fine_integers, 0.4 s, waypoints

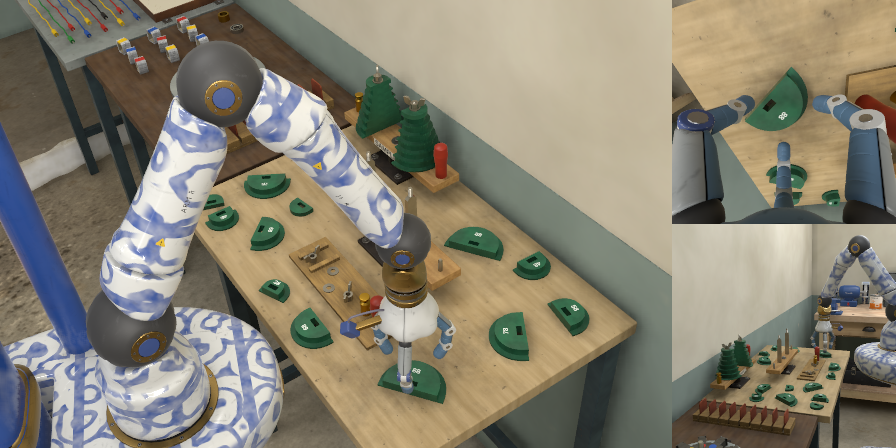R 428 14 45, 1 0 -100, 39 92 0, 75, tips 0 -46 147, 39 22 147, -39 22 147. Base. Camera 242 -750 1040, 10 74 -67, 97 -21 -10
42818,1399,4517,6296,30717,-39,7455,0,-4560,14675,3914,2240,14681,-3917,2241,14681,0,0,0

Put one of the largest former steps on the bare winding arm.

42972,1198,1966,6252,30712,-32,6399,0,-4060,14676,3414,2040,14681,-3418,2042,14681,11,-4,0
